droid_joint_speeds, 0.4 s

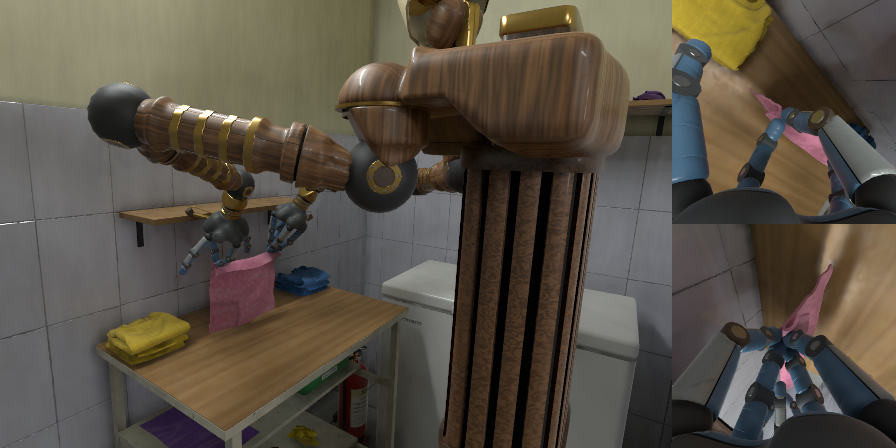R joints 56 82 -93 118 62 -64 -73, 730 -161 264, 48 27 -84, -71 67 -19, 8, tips 0 -18 179, 9 2 181, -3 10 183, -4 -4 181. L joints 36 103 -107 116 62 -59 -91, 736 70 264, 50 -11 -86, 86 0 50, 1, tips 0 8 179, 115 0 177, -1 -12 179, -115 0 177. Torso joints 383. Base. Camera -239 828 592, 56 -81 -17, -82 -58 3

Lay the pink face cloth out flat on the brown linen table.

[0.04, -0.04, -0.05, 0.07, -0.07, 0.00, 0.04, 1.00, 0.000, 0.000, 0.000, 0.000, 0.000, 0.000, 0.000, 0.000, 0.000, 0.000, 0.000, 0.000, 0.01, -0.04, -0.03, 0.07, -0.08, -0.02, 0.07, 1.00, 0.000, 0.000, 0.000, 0.000, 0.000, 0.000, 0.000, 0.000, 0.000, 0.000, 0.000, 0.000, 0.000, 0.000, 0.000, 0.000]
